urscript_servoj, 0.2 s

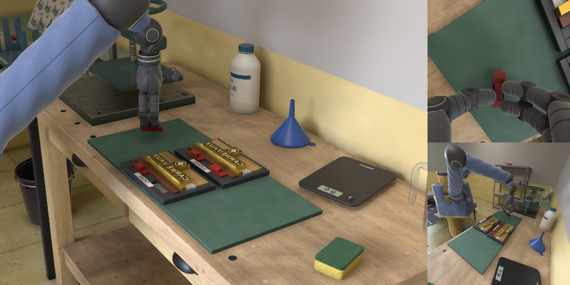R joints -28 141 32 107 -68 38 -66, 703 -392 938, 0 0 -100, -89 -45 0, 6, tips 0 -15 159, 15 13 160, -15 13 161. Torso joints 398. Base. Camera -680 -1281 1626, 81 41 -42, 45 -89 1
servoj([-0.4867, 2.4547, 0.5528, 1.8671, -1.1855, 0.6696, -1.1465])
rq_move(245)
set_thumb([0.000, -0.015, 0.159])
set_index([0.015, 0.013, 0.160])
set_middle([-0.015, 0.013, 0.161])
set_torso([0.398])
set_base([0.000, 0.000, 0.0000])

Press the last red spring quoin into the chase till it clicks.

servoj([-0.4382, 2.4138, 0.5511, 1.8934, -1.2394, 0.6757, -1.0906])
rq_move(255)
set_thumb([0.000, -0.007, 0.154])
set_index([0.015, 0.008, 0.157])
set_middle([-0.015, 0.007, 0.157])
set_base([0.000, 0.000, -0.0002])
